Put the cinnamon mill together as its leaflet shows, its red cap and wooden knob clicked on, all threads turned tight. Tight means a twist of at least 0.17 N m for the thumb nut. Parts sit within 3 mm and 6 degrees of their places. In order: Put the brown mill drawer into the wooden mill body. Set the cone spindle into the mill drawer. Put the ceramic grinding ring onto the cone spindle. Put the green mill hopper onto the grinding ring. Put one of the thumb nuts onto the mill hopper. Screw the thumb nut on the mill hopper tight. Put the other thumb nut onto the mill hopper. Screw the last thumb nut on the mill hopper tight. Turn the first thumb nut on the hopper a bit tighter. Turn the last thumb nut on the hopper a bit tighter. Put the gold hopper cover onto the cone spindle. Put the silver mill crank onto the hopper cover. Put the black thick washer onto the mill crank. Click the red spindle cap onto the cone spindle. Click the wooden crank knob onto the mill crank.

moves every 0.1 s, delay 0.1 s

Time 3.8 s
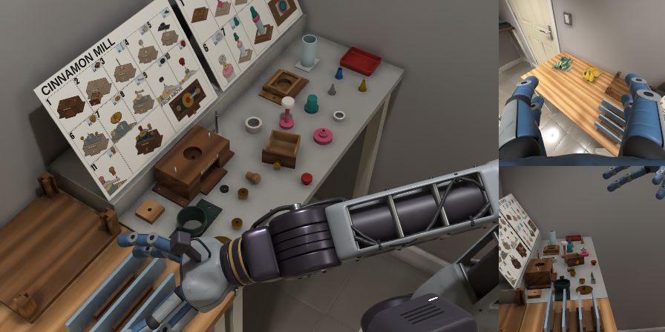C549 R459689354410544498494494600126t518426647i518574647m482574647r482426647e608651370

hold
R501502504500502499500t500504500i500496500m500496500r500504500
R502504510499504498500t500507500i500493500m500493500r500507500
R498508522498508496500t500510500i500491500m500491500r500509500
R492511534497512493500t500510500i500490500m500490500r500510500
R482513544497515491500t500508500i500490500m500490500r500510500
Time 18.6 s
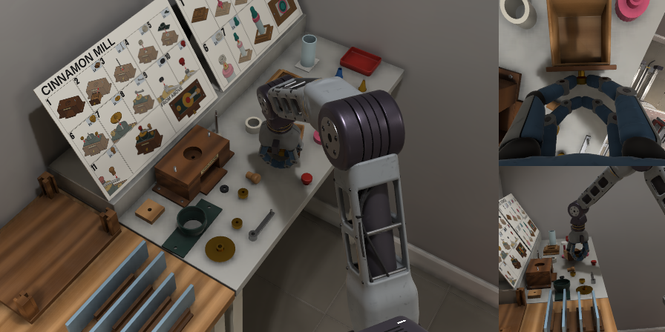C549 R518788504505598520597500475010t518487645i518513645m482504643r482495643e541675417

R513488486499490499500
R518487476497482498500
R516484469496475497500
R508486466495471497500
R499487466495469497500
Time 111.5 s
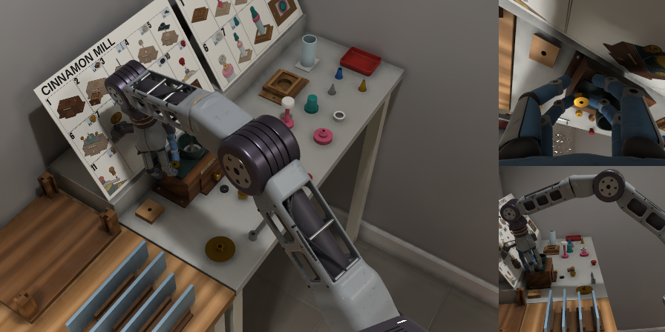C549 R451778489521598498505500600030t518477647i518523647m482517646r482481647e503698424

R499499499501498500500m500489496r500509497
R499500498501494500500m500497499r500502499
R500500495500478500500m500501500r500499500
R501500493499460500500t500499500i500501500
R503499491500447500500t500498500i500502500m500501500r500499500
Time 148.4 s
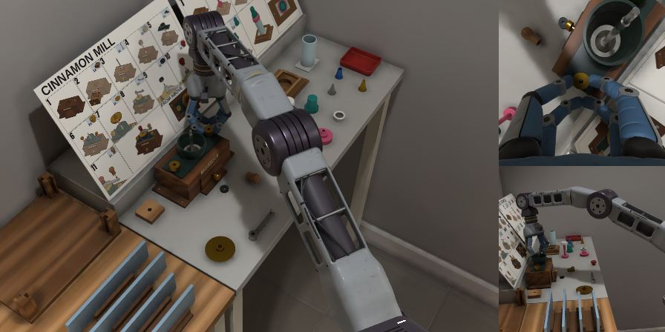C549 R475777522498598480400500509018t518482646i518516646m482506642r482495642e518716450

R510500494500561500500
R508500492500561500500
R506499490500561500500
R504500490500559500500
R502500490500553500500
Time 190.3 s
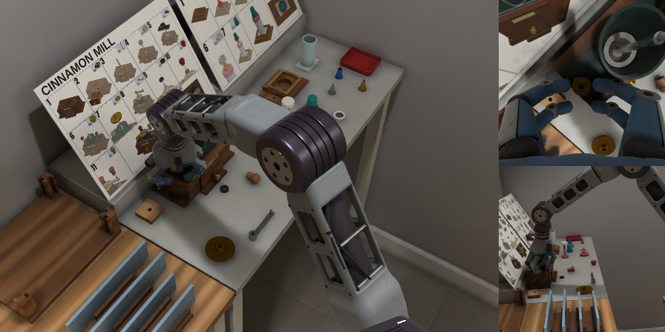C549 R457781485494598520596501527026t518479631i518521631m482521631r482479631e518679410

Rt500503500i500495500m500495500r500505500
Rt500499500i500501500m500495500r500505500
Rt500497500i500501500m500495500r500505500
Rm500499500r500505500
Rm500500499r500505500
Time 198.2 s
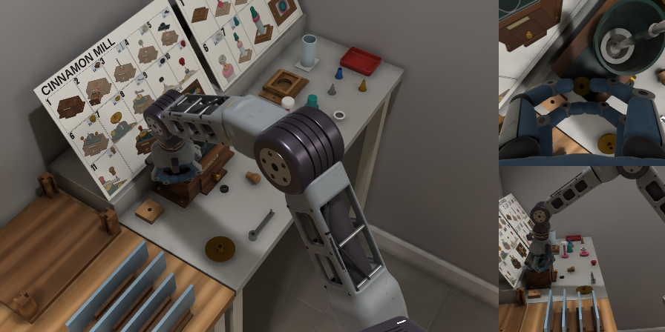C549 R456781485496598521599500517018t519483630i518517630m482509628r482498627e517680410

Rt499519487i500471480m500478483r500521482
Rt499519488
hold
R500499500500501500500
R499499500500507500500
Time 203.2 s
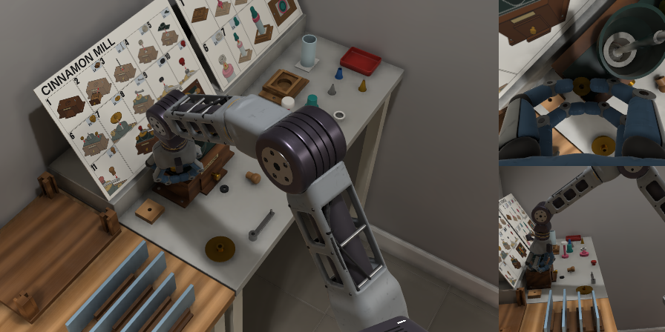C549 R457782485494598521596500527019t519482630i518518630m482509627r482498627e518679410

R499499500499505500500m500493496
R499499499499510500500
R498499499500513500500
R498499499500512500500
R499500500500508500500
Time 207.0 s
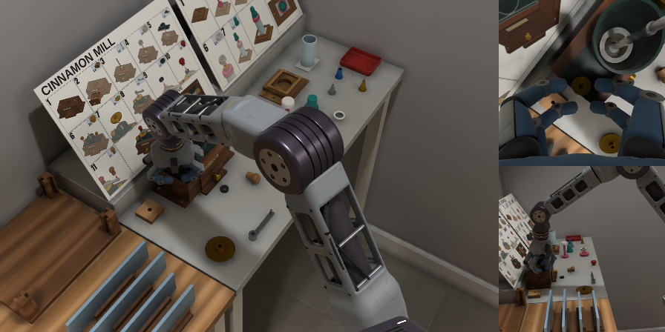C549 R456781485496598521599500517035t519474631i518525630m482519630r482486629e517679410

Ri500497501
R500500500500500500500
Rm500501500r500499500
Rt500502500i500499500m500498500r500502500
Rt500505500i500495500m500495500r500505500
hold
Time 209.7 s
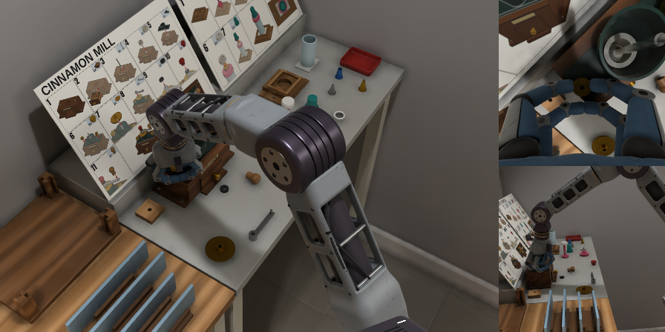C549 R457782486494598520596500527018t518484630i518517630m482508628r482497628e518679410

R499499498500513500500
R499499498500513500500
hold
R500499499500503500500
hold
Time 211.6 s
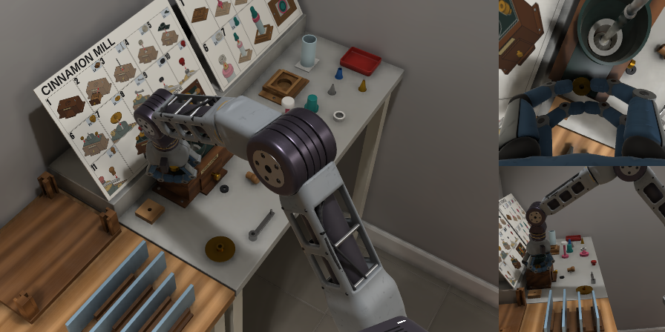C549 R455781485501598521599501490021t518481631i518519631m482510629r482496628e515681411

Rt500498499i500502499m500502499r500497500
Rt500493501i500506499m500508500r500491501
Rt500490501i500510499m500512501r500484502
Rt501494500i500507500m500511502r500484502
Rt501500500i500502501
Rt501503500i500498501r500494501
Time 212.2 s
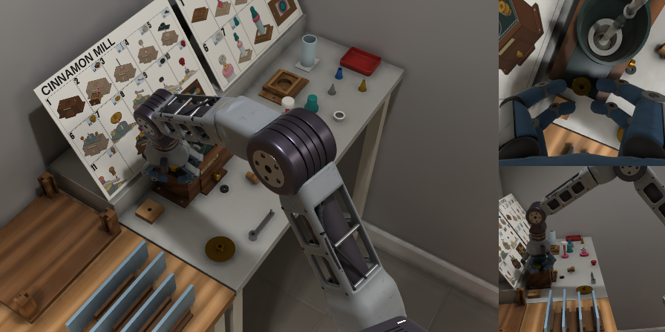C549 R455781485501598521599501490038t518472631i518527630m482520629r482482630e515681411

Rt500503500i500497501m500502501
Ri500497500
R500499500
R500490500500498499500
R500479500499495499500
R500469501498484497500
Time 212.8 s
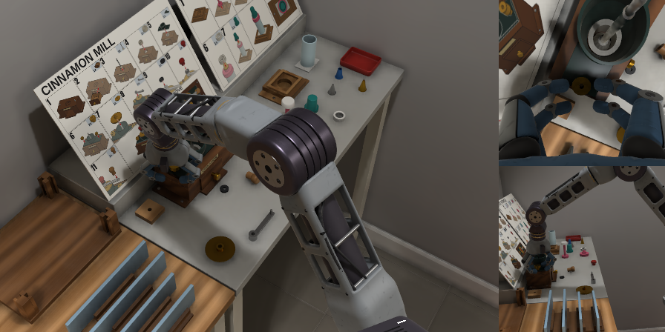C549 R455781485501598521599501490032t518476631i518524631m482524631r482477630e515681411

R501466502496472494500
R501466503495464493500
R502470505494462493500
R503473507494461494500
R504476508494461494500
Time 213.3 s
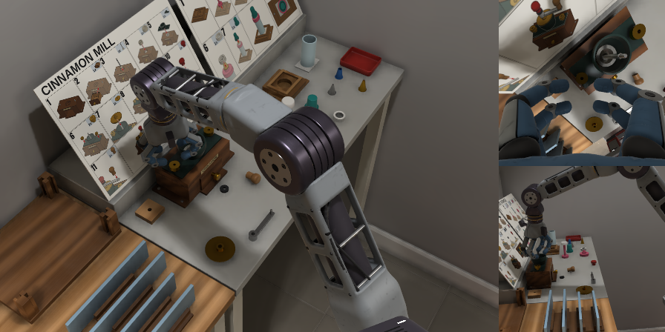C549 R456764486502599515592492538032t518476631i518524631m482524631r482477630e517679410

R505478510495461495500
R506482513495461496500
R507486516494461496500
R508491518494461496500
R509498520494461497500
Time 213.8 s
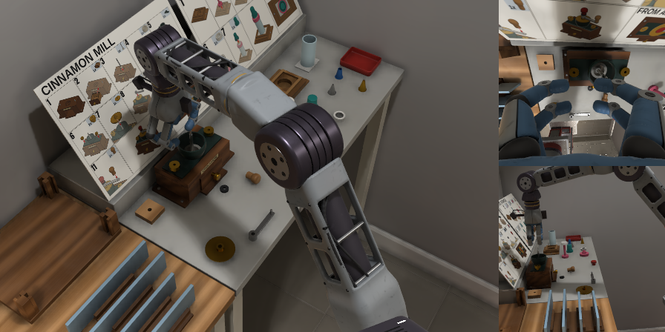C549 R459753492503600507546492589032t518476631i518524631m482524631r482477630e517682415

R509501519494461499500
R509506519494461499500
R509507518494461499500
R508510518494461500500
R508512517494461501500
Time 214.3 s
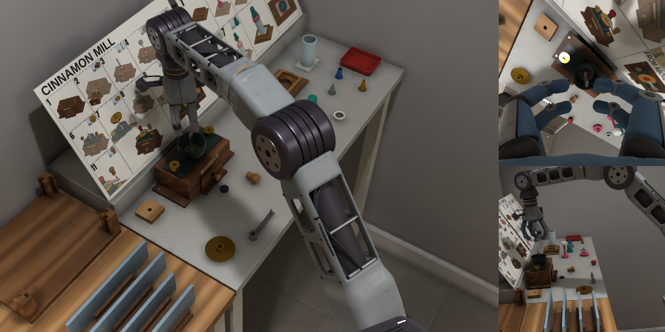C549 R463753500503600500485501599032t518476631i518524631m482524631r482477630e516689425

R508514517494461501500
R508514516494461502500
R508515516493461503500
R508516516493461503500
R507519517494461504500
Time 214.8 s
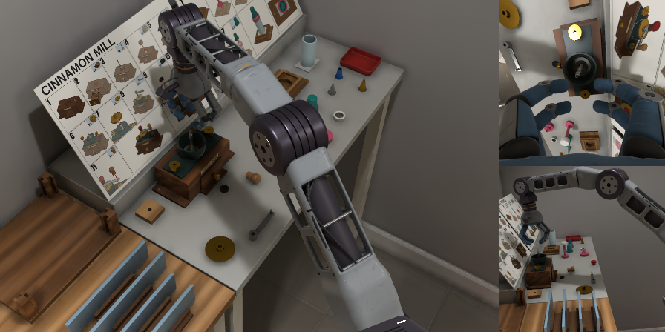C549 R468760509504600491420509560032t518476631i518524631m482524631r482477630e515699435

R508520517494462505500
R508522517494462505500
R508525516494463505500
R507525514494468505500
R506525511495475504500
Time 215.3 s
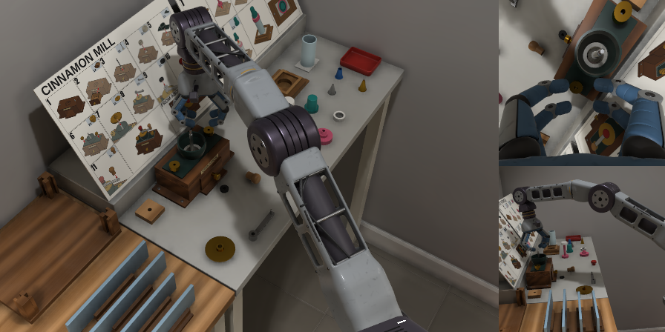C549 R472771518505599483400504496032t518476631i518524631m482524631r482477630e515712446

R503522507498486502500
R502518503500495501500
R500511500
hold
hold
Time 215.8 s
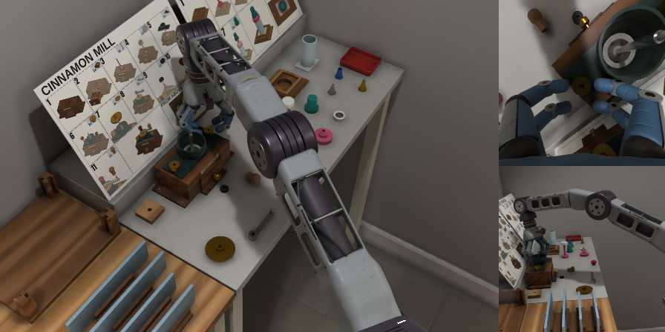C549 R474782521505598481404500472032t518476631i518524631m482524631r482477630e514719450

hold
Rt500502500i500498500m500498500r500502500
Rt500505500i500495500m500495500r500505500
Ri500495500m500495500
Rt500504500i500495500m500495500r500505500
Rt500500499i500495500m500495500r500505500
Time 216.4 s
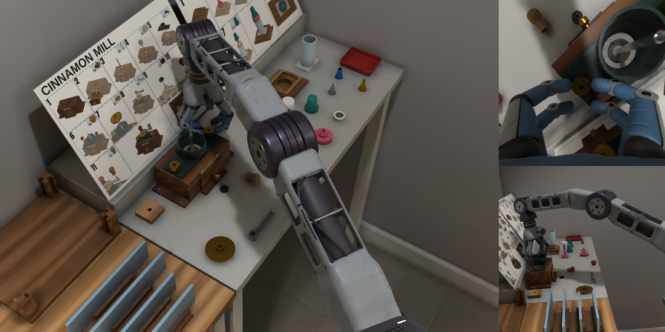C549 R474781521505598481404500472023t518480631i518520631m482520631r482481630e514718449

Rt500497500i500499500m500495500r500505500
Ri500500499m500495500r500505500
Rm500500499r500505500
Rm500500499r500505500
Rr500505500
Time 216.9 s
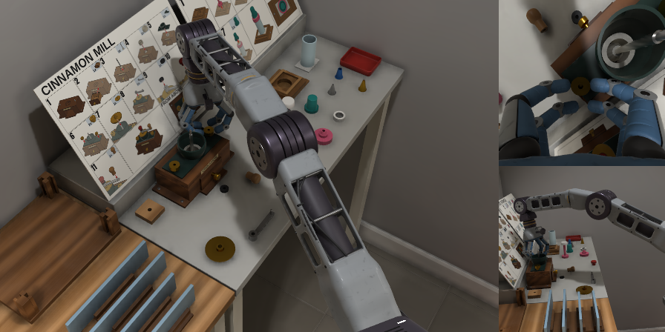C549 R473781521505598481404500472025t518478631i518519631m482516631r482488631e514718449

Rr500505500
Rr500505500
Rt500506498i500495498m500495498r500504498
Rt500514494i500484492m500484491r500513490
Rt500519489i500475484m500475483r500521482
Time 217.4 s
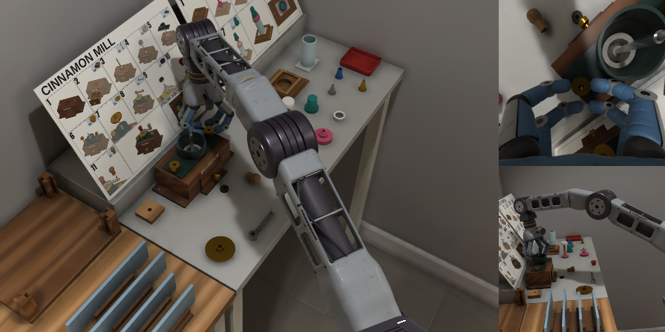C549 R473781521505598481404500472022t518480630i518518630m482516631r482495629e514718449

Rt500520488i500474482m500472480r500520483
Rt500519489i500474484m500476484r500516489
Rt501519489i500473483m500476484r500517488
Rt501519489i500472482m500477484r500519485
Ri500472481
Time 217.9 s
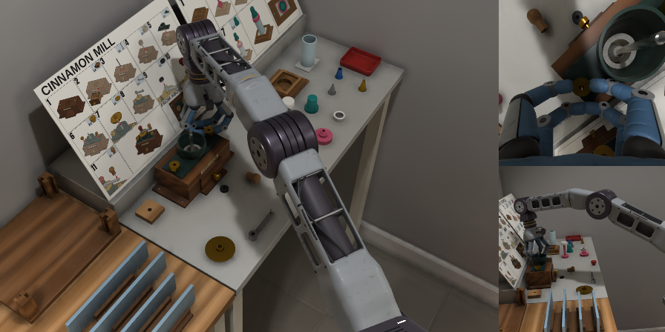C549 R474782521505598481404500472017t519483630i518517629m482509627r482500626e514718449

Rt499519488r500520484
R500499501499501500500
R500499502499505500500
R500499503500510500500
R501499502500513500500
R502499501500513500500
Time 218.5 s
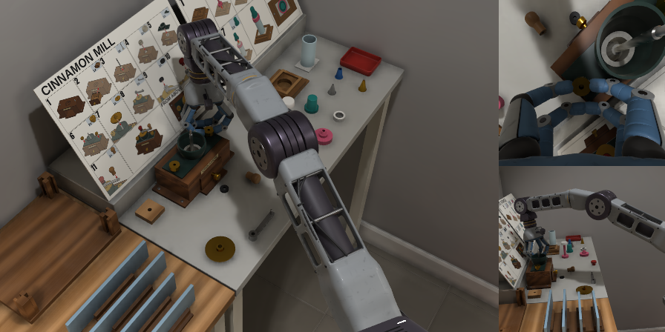C549 R474782521505598480403500477018t517483630i518517630m482509627r482500627e515719450

R501499500500508500500t502517490i500474484m500480487r500518487
Rt502519488i500472481m500478484r500520484
hold
hold
R501499500499506500500
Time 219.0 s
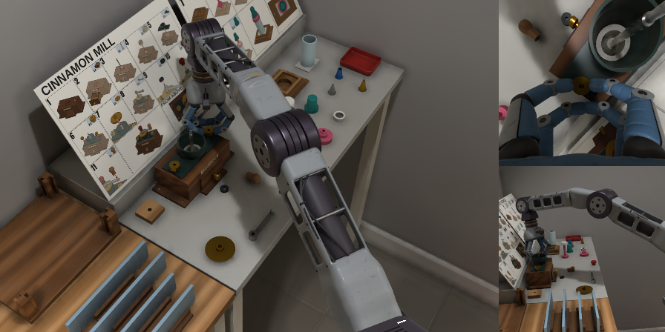C549 R474782521502598480400500491017t519483630i518517630m482509628r482499627e516718450

R502499500499511500500
R502499500500514500500
R502499500500513500500
R501499500500508500500
hold
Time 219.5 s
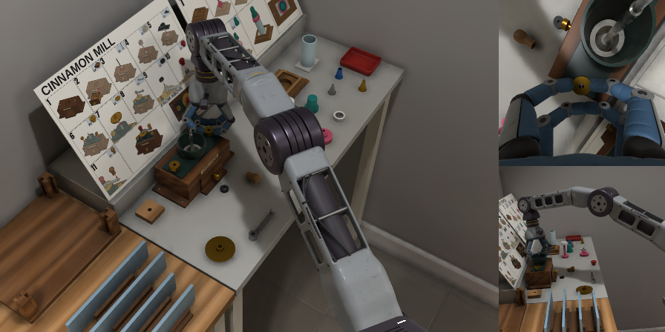C549 R475782521498598479400500507017t520483630i518517630m482509628r482499627e518716450

R500499500500501500500
hold
R500499500500502500500
R501499500500506500500
R501499500500511500500
R502499500500513500500
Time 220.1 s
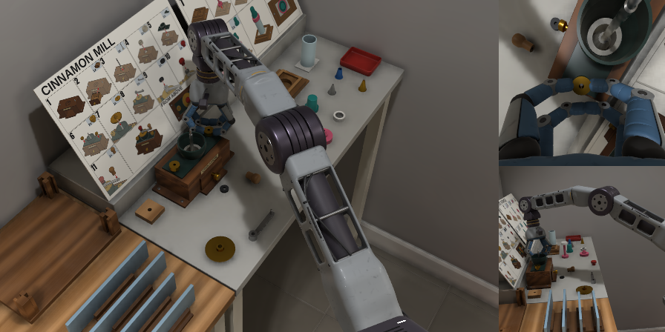C549 R475782521497598480401500511017t520483630i518517630m482509628r482499627e518715449

R502499499500513500500
R501499500500509500500
hold
hold
hold
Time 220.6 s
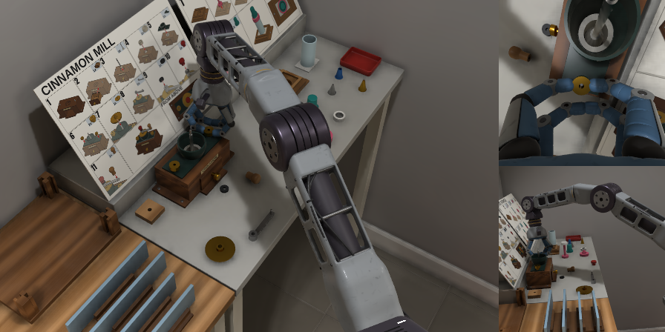C549 R476782521494598481404500528017t520483630i518517630m482509628r482499627e520712448

R500499500499506500500
R501499500499511500500
R502499500500514500500
R502499499500513500500
R501499499500509500500
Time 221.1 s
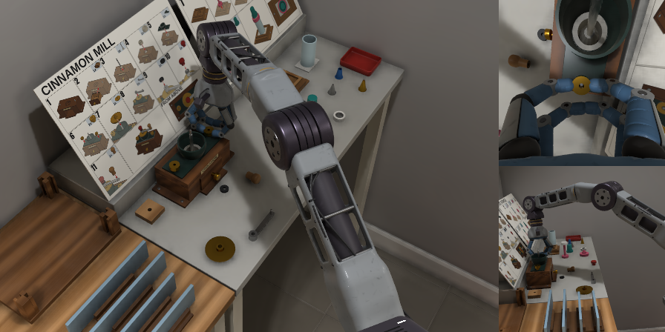C549 R476782521491598481408500539017t519483630i518517630m482509628r482499627e521710448

R500499500
hold
Ri501472480
R500499500500502500500i501472480
R501499500500506500500i501472480
R501499499499511500500i501472480
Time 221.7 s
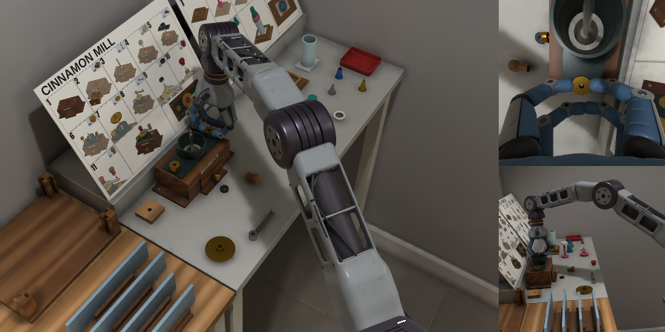C549 R476782521490598482411500546017t519483630i518517630m482509628r482499627e522709447

R502499499499514500500i502472480
R502499499500514500500i502472480
R501499500500509500500i502472480
R500499500i502472481
R500499500500502500500i502472480
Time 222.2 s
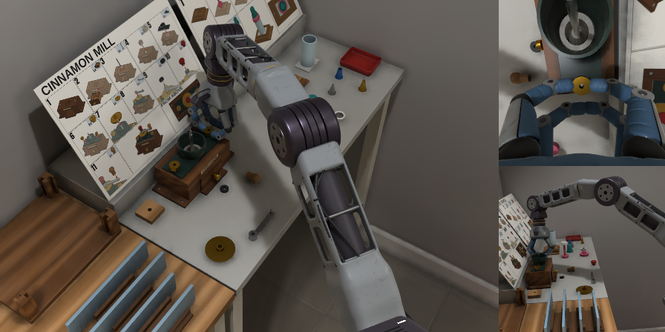C549 R477781520487598484421500561017t519483630i518517630m482509628r482499627e523706445

Ri502471480
Ri502472480
Ri502472480
Ri502472480
R500499500500504500500i502471480
R501499500500509500500i502471480
R501499499499513500500i502472480
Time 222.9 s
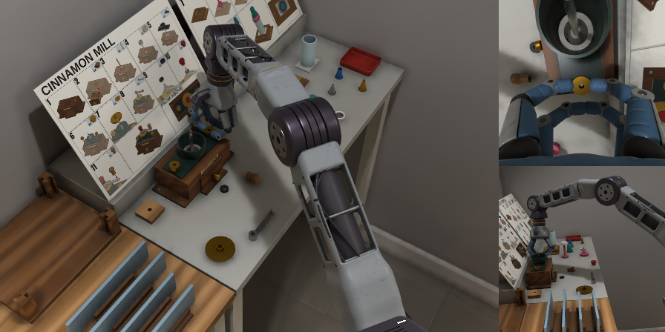C549 R477781520487598484422500563017t519483630i518517630m482509628r482499627e523705445

R501499499499515500500i502472480
R501499499500512500500i502472480
Ri502472480
Ri503472480
Ri503472480
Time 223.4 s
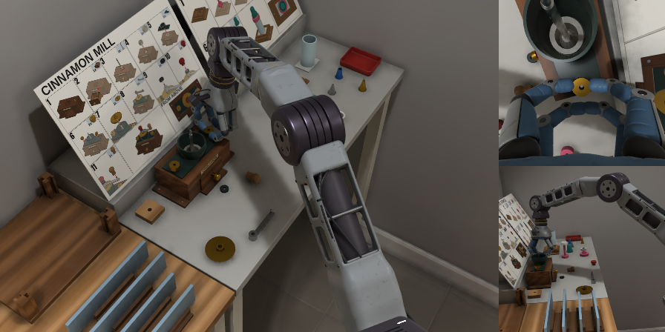C549 R477781519484598487434500576017t520484630i518516630m482509628r482499627e525702443

Ri503472480
Rt499510495i502484492m500488493r500511493
R502500502500501500500t500501500i500499500m500499500r500501500
Rt500500499i500499500m500499500r500500501
Rt500500499i500500499m500500499r500499500
R500501501499494500500t500500499i500500499
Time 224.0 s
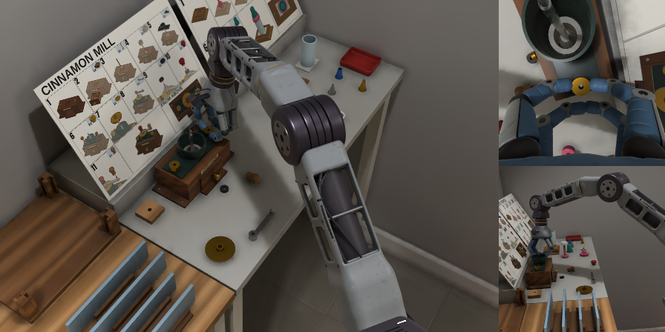C549 R477781520484598487436500577020t520481631i518518631m482511629r482499627e525702443

R499500502499483500500t500500499i500500499m500500499r500499499
R497501503500473500500t500496499i500503499m500504499r500496500
R496500503500468500500t500492500i500508500m500510501r500487502
R495501503500466500500t499492500i500508500m500511502r500483503
R496501503500466500500t499497501i500504500r500483503
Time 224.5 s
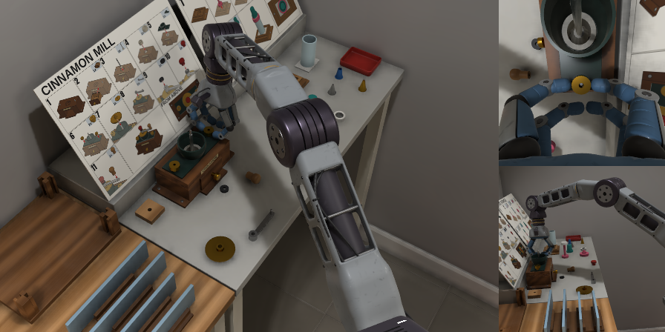C549 R477781521489598482414500552029t519477630i518522630m482515628r482493628e522708447

R495500501500466500500t499501500
R495500500500467500500t500503500i500498500
R494500500500467500500m500501500
R496500500499468500500
R496500499499476500500t500501500
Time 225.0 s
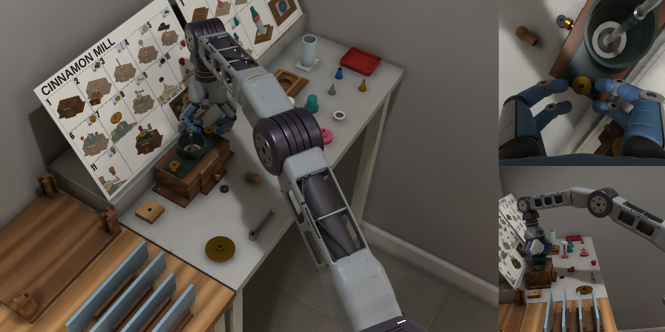C549 R474781521501598479400500494033t519475631i518525631m482523630r482477631e516717450

R498500499500488500500
hold
hold
hold
Rt500503500i500497500m500497500r500504500
Rt500505500i500495500m500495500r500505500
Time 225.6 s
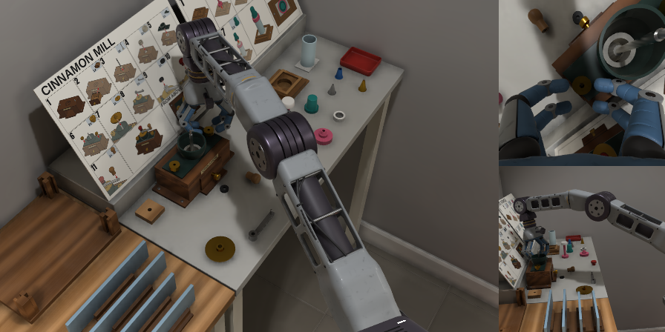C549 R474781521505598480404500472032t519476630i518524631m482523630r482477631e514720450

Ri500495500r500505500
Rt500503500i500495500m500495500r500505500
Rt500502500i500495500m500495500r500505500
Rt500503500i500501500m500495500r500505500
Rt500498500i500501499m500495500r500505500
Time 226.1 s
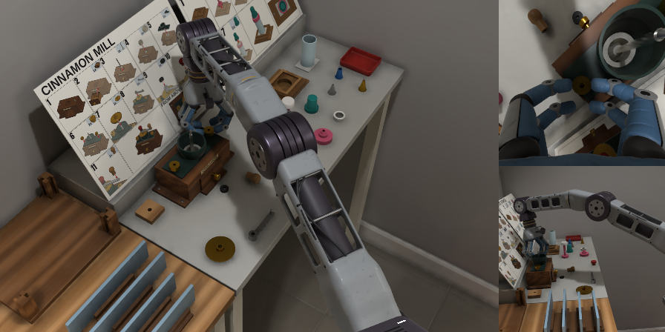C549 R474781521505598480404500472022t519481631i518519631m482518630r482483631e514720450

Rm500495500r500505500
Rm500495500r500505500
Rm500495500r500505500
Rm500495500r500505500
Rm500495500r500505500
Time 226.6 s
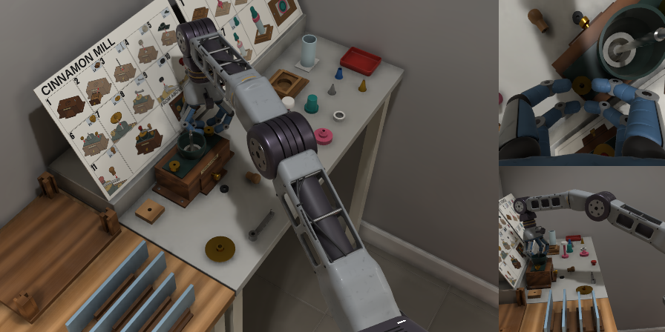C549 R474781521505598480404500472025t519479631i518520630m482510630r482490631e514720450

Rt500506498i500495498m500496497r500505497
Rt500514494i500483492m500485490r500515489
Rt500520489i500474484m500477481r500523480
Rt500519488i500472481m500475479r500525478
Rt500520488i500471481m500475480r500526479
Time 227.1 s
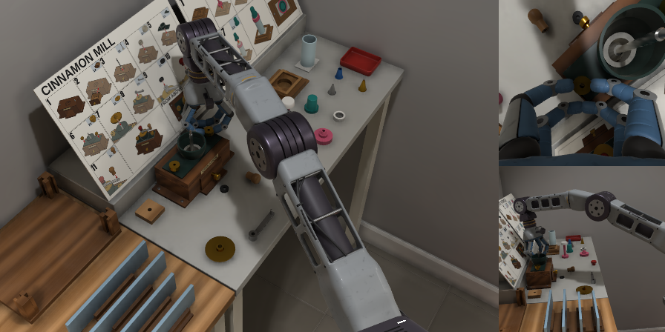C549 R474781521505598480404500472019t519483630i518518630m482506629r482495629e514720450

hold
hold
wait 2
R500500500500506500500
R501500500500511500500
R501499500500514500500
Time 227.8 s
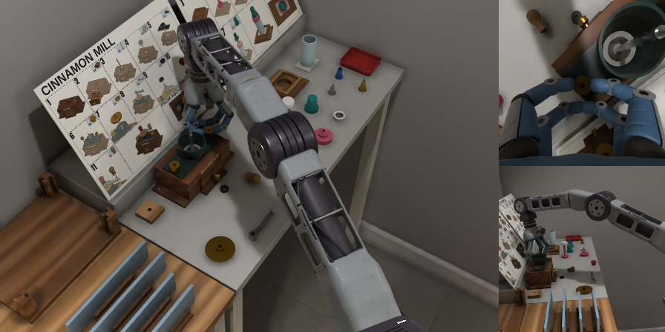C549 R474782521504598480403499477018t520484630i518518630m482506629r482495629e515720450

R501499500500513500500
R500499499501509500500
hold
R499499499
hold
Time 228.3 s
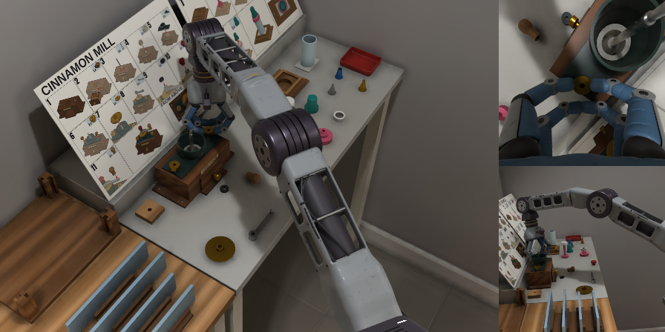C549 R474781521501598480400499491018t520484630i518518630m482506629r482495629e516717450

R499499499499501500500
R500500500499505500500
R501500500500510499500
R501499500500513499500
R501499500500513500500
R500499500500509501500i501472480
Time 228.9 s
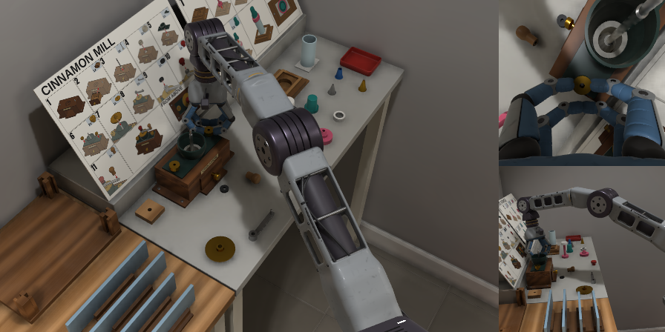C549 R475782521500598479400500502017t520484630i518518630m482506629r482495629e517717450

Rt498519487i501472480
Ri501472480
R499500500i502472480
Rt501520488i502473481
Rt502519489i501473481
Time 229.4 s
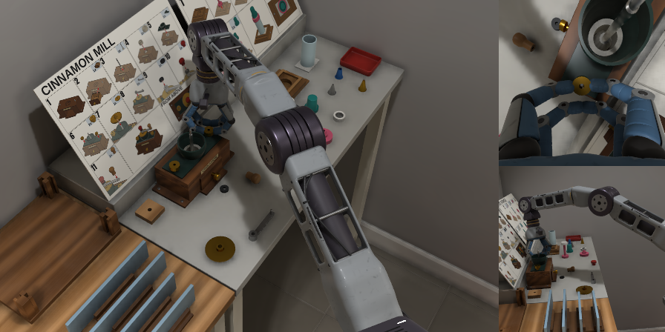C549 R475782521498598479400500510017t517484629i518517630m482506629r482495629e518715449

R499499501500501500500i501473482
R500499500500506500500i501473481
R501499500500511500500t499520487i501473481
R502499500500513500500i501473481
R501499500500513500500i501472481
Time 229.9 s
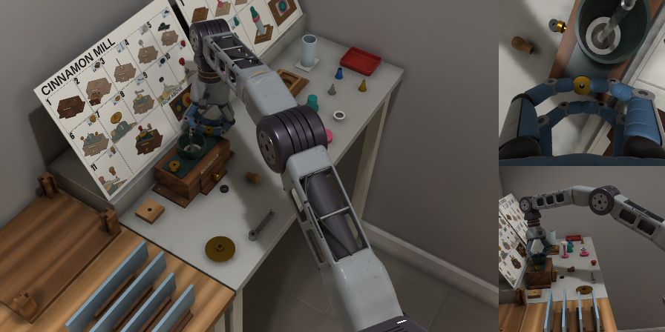C549 R475782521496598479401500517017t519484630i518517630m482506629r482495629e519714449

R500499500500509500500i501472481
Ri501472480
R499500500i501472479
Ri501472479
Rt501515491i501477486m500480485r500520485
Rt500505498i500491497m500492496r500508496
Rt499500500i500499500m500499500r500501500
Rt500500499i500500499m500501500r500499500
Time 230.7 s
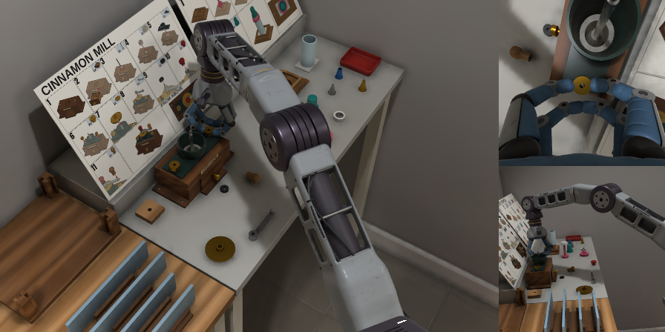C549 R476781521494598480404500528018t518484631i518518631m482506629r482495630e520712449

Rt500500499i500500499
Rt500500499i500500499m500500499r500500499
Rt500498499i500502500m500502499r500498499
Rt500495500i500506500m500508500r500492500
Rt500490501i500510499m500515500r500485500
Rt501493500i500507500m500514501r500485501
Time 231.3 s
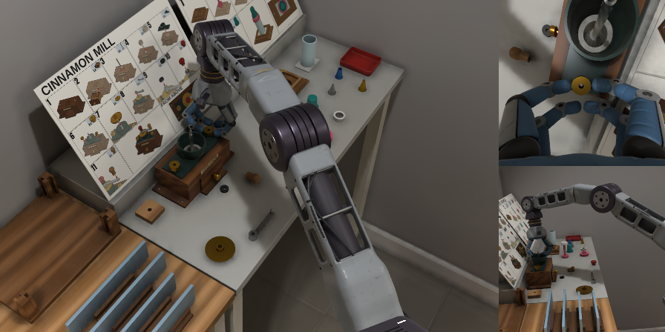C549 R476781521494598480404500529029t518478630i518523631m482512629r482489630e520712449

Rt501498500i500503500
Rt500502500i500499500
Rt500503500i500497500
Ri500497500
R500498500i500497500
